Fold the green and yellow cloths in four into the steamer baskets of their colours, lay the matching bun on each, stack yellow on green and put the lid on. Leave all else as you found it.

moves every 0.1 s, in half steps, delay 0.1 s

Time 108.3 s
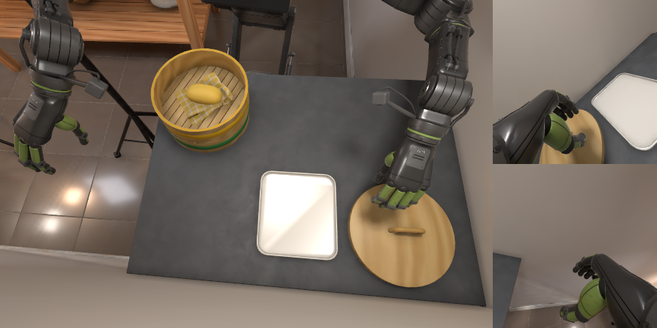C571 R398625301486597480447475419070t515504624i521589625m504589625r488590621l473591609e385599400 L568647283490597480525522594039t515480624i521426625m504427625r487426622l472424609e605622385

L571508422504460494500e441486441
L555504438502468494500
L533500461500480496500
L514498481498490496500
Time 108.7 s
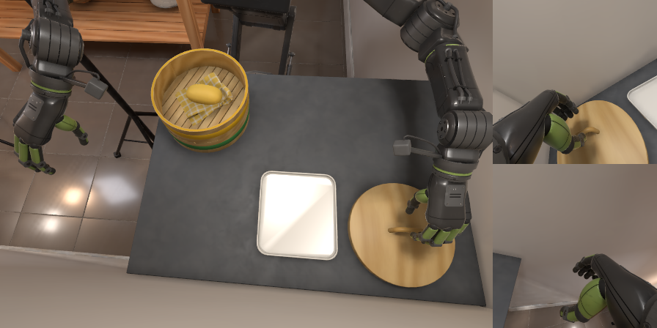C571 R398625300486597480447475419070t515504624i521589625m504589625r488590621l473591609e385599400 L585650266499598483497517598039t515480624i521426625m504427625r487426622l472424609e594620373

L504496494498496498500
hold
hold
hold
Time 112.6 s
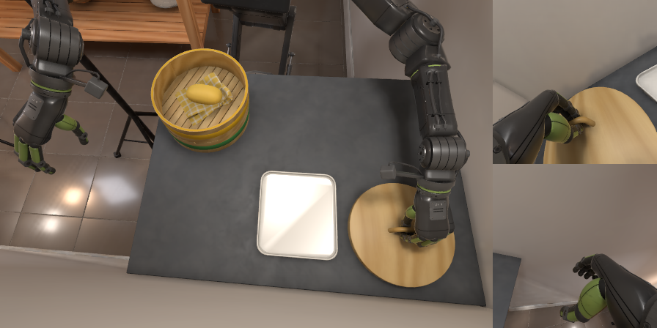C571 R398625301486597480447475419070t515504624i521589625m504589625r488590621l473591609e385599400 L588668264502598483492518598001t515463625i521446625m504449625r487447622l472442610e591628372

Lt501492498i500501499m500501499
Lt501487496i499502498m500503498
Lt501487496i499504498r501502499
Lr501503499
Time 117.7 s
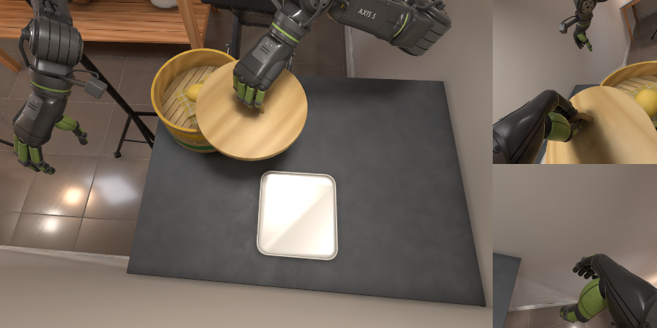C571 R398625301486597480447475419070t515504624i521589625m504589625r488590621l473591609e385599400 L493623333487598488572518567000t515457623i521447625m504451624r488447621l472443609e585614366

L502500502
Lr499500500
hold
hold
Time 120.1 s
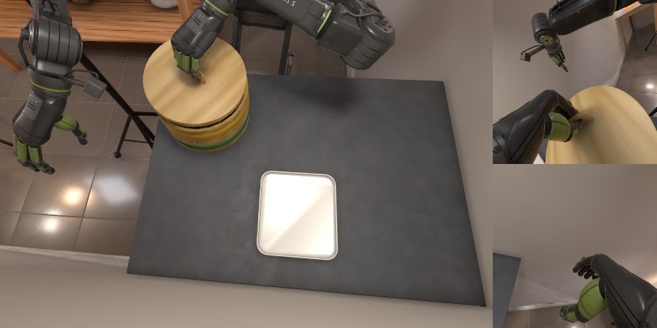C571 R397625301486597480447475419070t515504624i521589625m504589625r488590621l473591609e385599400 L458628357481598490571520567000t515457623i521447625m504451624r487446621l472443609e554611356

L510500495
L508502495498500498500
L506504497496500498500
L504504500494500496500
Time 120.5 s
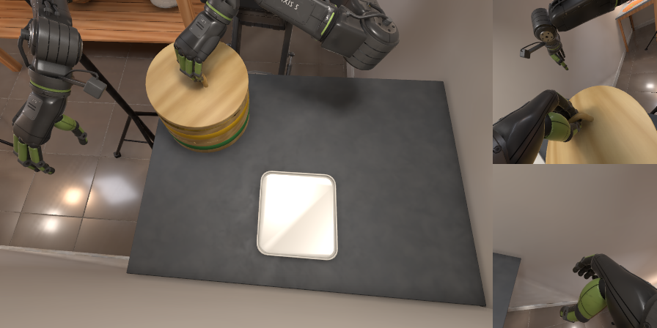C571 R397625301486597480447475419070t515504624i521589625m504589625r488590621l473591609e385599400 L460630355482598489571520567000t515457623i521447625m504451624r487446621l472443609e556611356

L502506504493500493500
L500508506493500493500
L500512506493500493500
L500514504495500494500
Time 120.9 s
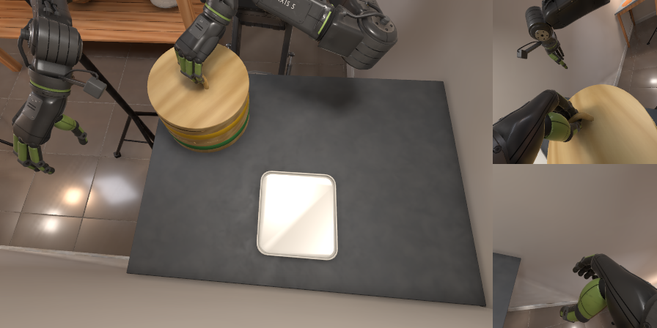C571 R397625301486597480447475419070t515504624i521589625m504589625r488590621l473591609e385599400 L460632355486598485572521566000t515457623i521447625m504451624r487446621l472443609e555611356

L502510502496500496500
hold
hold
hold
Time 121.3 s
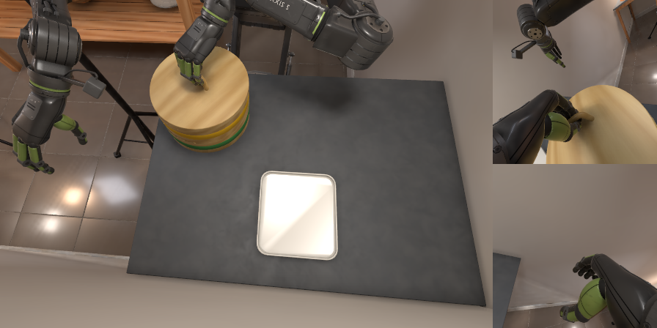C571 R397625301487597480447475419070t515504624i521589625m504589625r488590621l473591609e385599400 L459634356489598482573520566000t515457623i521447625m504451624r487446621l472443609e553611356

L504500500t501495498i500503499
Lt500499500i500501500m500501500
Lt500502500i500498500m500498500r500498500l500498500
L504498502t500504500i500496500m500496500r500496500l500496500
Lt500508500i500492500m499487502r500495500l500492500
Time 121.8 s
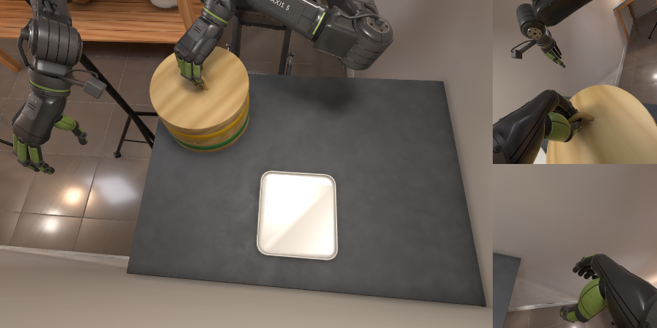C571 R397625301486597480447475419070t515504624i521589625m504589625r488590621l473591609e385599400 L459634355489598482573520566000t515458624i521446625m504451625r487446621l472443609e553611356

Lt500514501i500487501m500484501r500489500l499489500
Lt500513501m500486500r500489500l500491500
Li500494500
hold
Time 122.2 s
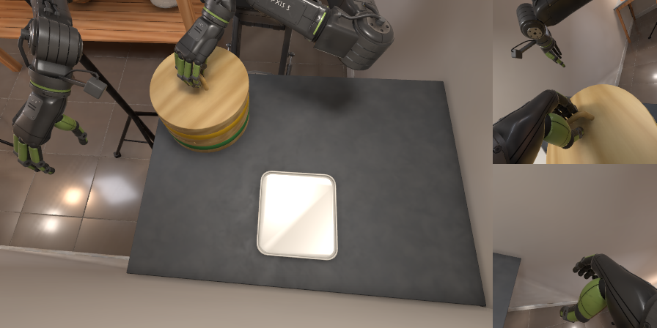C571 R397625301486597480447475419070t515504624i521589625m504589625r488590621l473591609e385599400 L460634356489598482573520566022t515471624i521434626m503435625r487435621l472431609e553611356

Lt500502500m501499500
Lt500502500
Lt500502500
L502496502t500512500i500490500m500491500r500490500l500491500
L502492502t500527499i500479500m500479500r500482501l499479500
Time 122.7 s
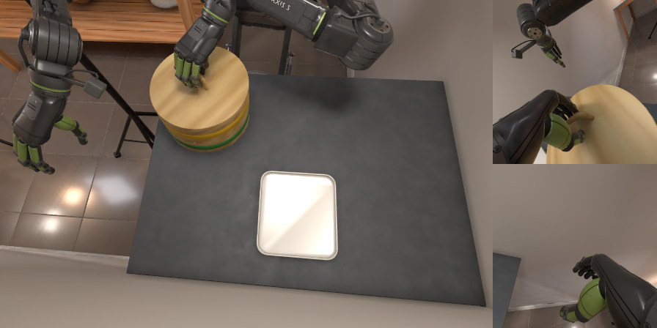C571 R397625301486597480447475419070t515504624i521589625m504589625r488590621l473591609e385599400 L459634356489598482573520566028t515475624i521432625m504431625r487431621l472429609e553611356

L502482500t500524499m500482500l500481499
L502462500t500511500m500489500r500488500
L506446502t500500501
L516436505t500497501
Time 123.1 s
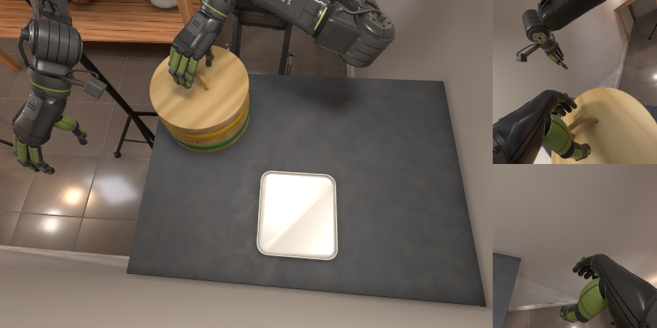C571 R397625301486597480447475419070t515504624i521589625m504589625r488590621l473591609e385599400 L460629355489598482573520566072t515498624i521412625m504412625r487412622l472409608e553609356

L529442508t500498500
L547456512
L563472517e553484512
L573480520
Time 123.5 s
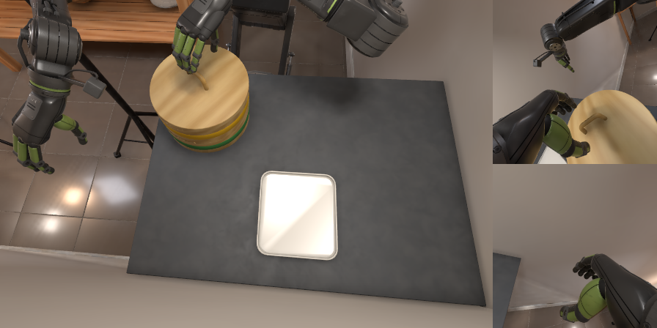C571 R397625301487597479447475419070t515504624i521589625m504589625r488590621l473591609e385599400 L467618357489598482573520566070t515496624i521411625m504411625r487410622l472409608e557603357

L577486520
L577488520
L577488520
L577486520
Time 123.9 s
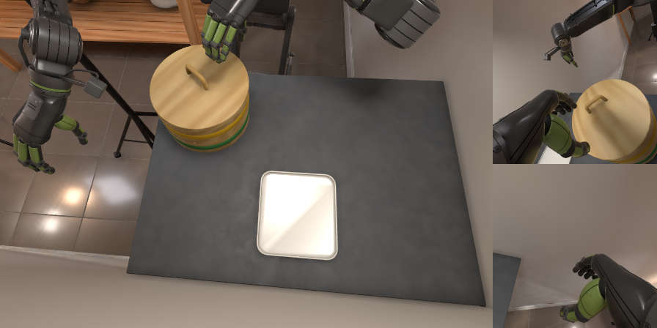C571 R397625301486597479447475419070t515504624i521589625m504589625r488590621l473591609e385599400 L483615362488598482573521566070t515496624i521411625m504411625r487410622l472409608e571602361

L575488520
L575488520
L575488520
L575488520
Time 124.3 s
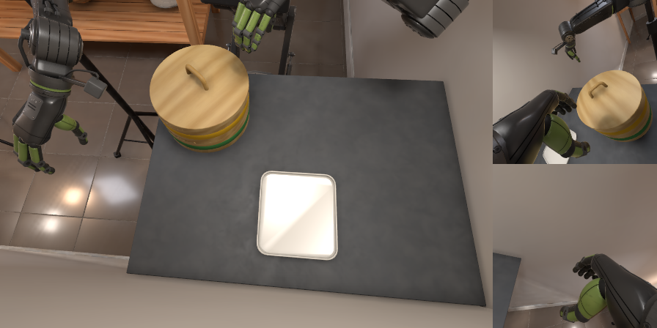C571 R397625301486597480447475419070t515504624i521589625m504589625r488590621l473591609e385599400 L499613366488598482573521566070t515496624i521411625m504411625r487410622l472409608e587604368

L569488518
L559490515
L545492514
L525494508
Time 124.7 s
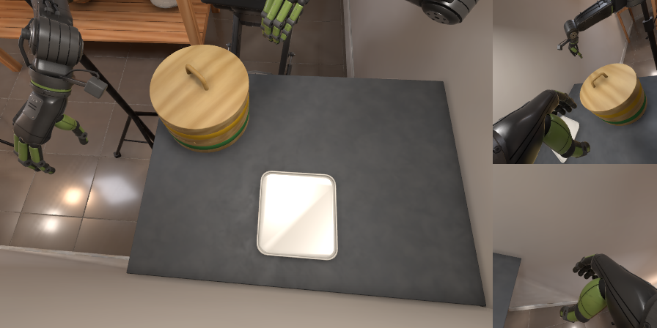C571 R398625301486597480447475419070t515504624i521589625m504589625r488590621l473591609e385599400 L513611369488598482573521565070t515496624i521411625m504411625r487410622l472409608e601606379

L512496505
hold
hold
hold
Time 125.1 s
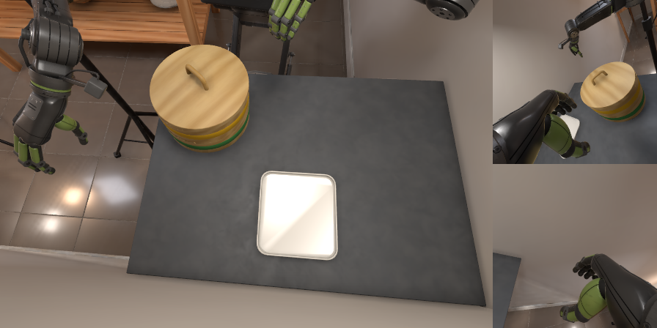C571 R398625301486597480447475419070t515504624i521589625m504589625r488590621l473591609e385599400 L516611370488598482573521565070t515496624i521411625m504411625r487410622l472409608e604607383

hold
hold
hold
hold
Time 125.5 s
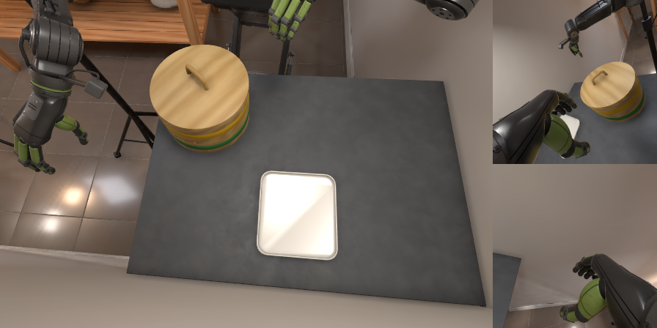C571 R398625301486597480447475419070t515504624i521589625m504589625r488590621l473591609e385599400 L516611370489598482573520566070t515496624i521411625m504411625r487410622l472409608e604607383

hold
hold
hold
hold
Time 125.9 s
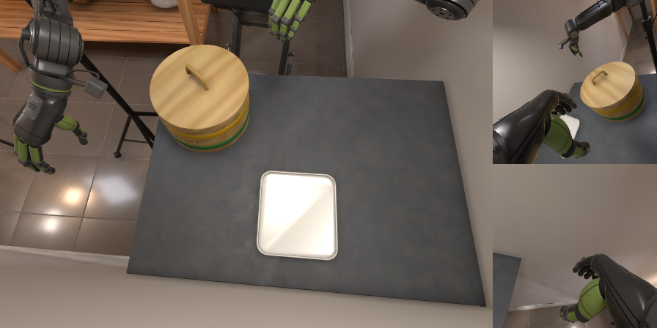C571 R398625301486597480447475419070t515504624i521589625m504589625r488590621l473591609e385599400 L516611370489598482573520566070t515496624i521411625m504411625r487410622l472409608e604607383

done
